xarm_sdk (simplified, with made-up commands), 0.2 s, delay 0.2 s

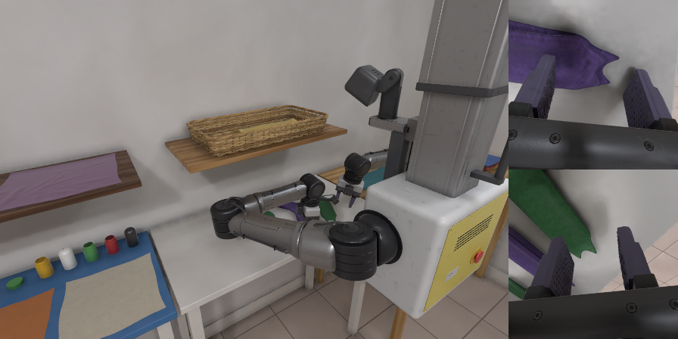R 383 -140 71, 18 9 -98, -80 -57 -19, 46. L 386 45 30, 6 -3 -100, -87 48 -7, 69. Base. Camera -268 648 664, 79 -45 -41, -51 -86 -4
right.set_servo_cartesian([382.8, -140.4, 71.1, -168.8, -1.8, -55.1])
right.set_gripper_position(414)
left.set_servo_cartesian([385.5, 45.2, 29.6, -176.0, 0.1, -119.0])
left.set_gripper_position(622)
base.move(0.0, 0.0, 0.0)

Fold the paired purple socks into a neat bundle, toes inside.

right.set_servo_cartesian([383.0, -140.3, 71.2, -168.8, -1.8, -55.1])
left.set_servo_cartesian([387.5, 44.5, 12.9, -175.9, 0.1, -119.5])
left.set_gripper_position(260)
base.move(0.0, 0.2, 0.0)
